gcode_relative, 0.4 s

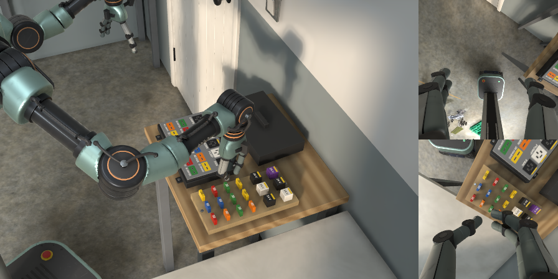R 431 -579 173, 1 3 -100, 99 16 2, 15, tips 0 -19 144, 12 13 145, -12 13 145. L 617 70 196, 0 0 -100, 0 -100 0, 126, tips 0 75 145, 12 -74 147, -12 -74 147. Base. Camera -318 -1155 1243, 53 46 -71, 66 -75 1

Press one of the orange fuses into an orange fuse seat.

T1 G91 G1 X18.8 Y-34.3 Z-39.4 A-1.0 B-1.2 C-16.3 S15.0
T1 M100 (thumb) 0.0 -11.3 6.4
T1 M100 (index) 0.0 14.1 5.8
T1 M100 (middle) 0.0 14.1 5.8
